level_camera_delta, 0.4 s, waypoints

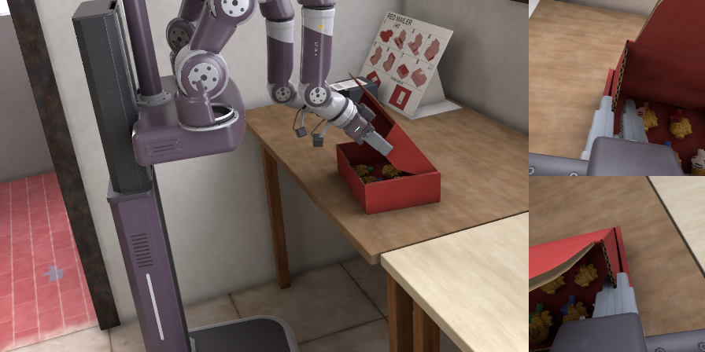R 214 591 1331, 68 72 10, 12 2 -99, 2. L 177 598 1563, 85 50 16, 20 -2 -98, 12. Base. Camera 754, -5 43 90, 99 11 0

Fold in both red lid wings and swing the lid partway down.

R488525497502497481498 L488529497508503467499 B500500500
